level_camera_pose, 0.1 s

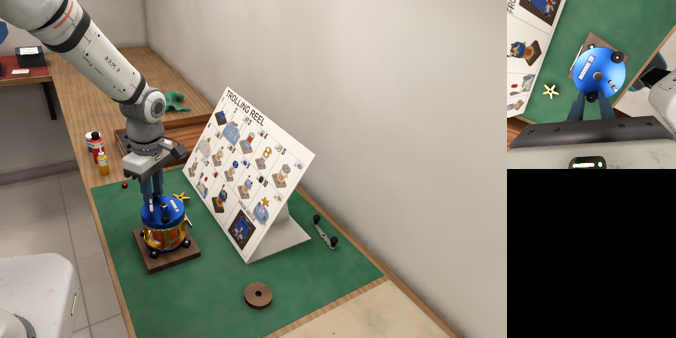R -195 517 648, 0 100 0, -42 0 -91, 26. Base. Camera 1450, 4 55 83, 100 -7 0
R451629412500600500458500409026 B500500500

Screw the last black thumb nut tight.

R451629412500600500509500400026
